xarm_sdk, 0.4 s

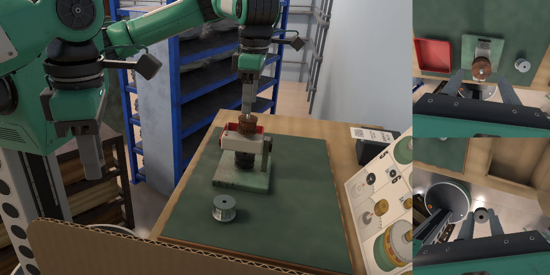R 441 -321 238, 0 1 -100, 47 -88 0, 28. L 605 49 216, 0 0 -100, 0 -100 0, 70. Camera 699 -624 476, -25 85 -47, 96 29 1
right.set_servo_cartesian([440.9, -321.1, 238.0, -179.8, -0.2, 28.2])
right.set_gripper_position(217)
left.set_servo_cartesian([605.5, 48.8, 215.9, 180.0, 0.2, 0.0])
left.set_gripper_position(541)

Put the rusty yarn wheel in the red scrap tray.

right.set_servo_cartesian([440.8, -321.3, 238.0, -179.8, -0.2, 28.2])
right.set_gripper_position(0)
left.set_servo_cartesian([604.8, 47.8, 196.0, 180.0, 0.2, 0.0])
